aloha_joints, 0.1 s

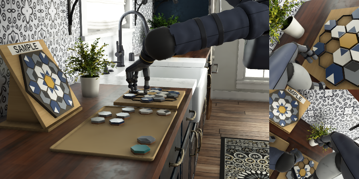R joints 127 14 -84 101 91 -96 87, 440 35 1329, 0 0 -100, 100 0 0, 96, tips 15 -12 123, 21 106 124, 4 106 125, -13 107 122, -28 104 102. L joints 75 29 -90 106 47 -62 52, 525 0 984, 1 0 -100, -84 55 0, 56, tips 15 -11 125, 24 -82 126, 7 -82 125, -10 -40 66, -21 -39 59. Torso joints 777. Camera 148 1341 1283, 28 -94 -21, -96 -28 0
[1.311, 0.505, -1.569, 1.849, 0.816, -1.074, 0.911, 0.58, 0.015, -0.011, 0.125, 0.024, -0.082, 0.126, 0.007, -0.082, 0.125, -0.010, -0.040, 0.066, -0.021, -0.039, 0.059, 2.217, 0.250, -1.458, 1.770, 1.595, -1.680, 1.522, 1.00, 0.015, -0.012, 0.123, 0.021, 0.106, 0.124, 0.004, 0.106, 0.125, -0.013, 0.107, 0.122, -0.028, 0.104, 0.102, 0.777]

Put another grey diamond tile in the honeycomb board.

[1.319, 0.654, -1.583, 1.888, 0.877, -0.981, 0.796, 0.58, 0.015, -0.011, 0.125, 0.024, -0.083, 0.126, 0.007, -0.082, 0.125, -0.010, -0.041, 0.065, -0.021, -0.039, 0.059, 2.218, 0.250, -1.459, 1.770, 1.595, -1.680, 1.522, 1.00, 0.015, -0.012, 0.123, 0.021, 0.106, 0.124, 0.004, 0.106, 0.125, -0.013, 0.107, 0.122, -0.028, 0.104, 0.102, 0.778]
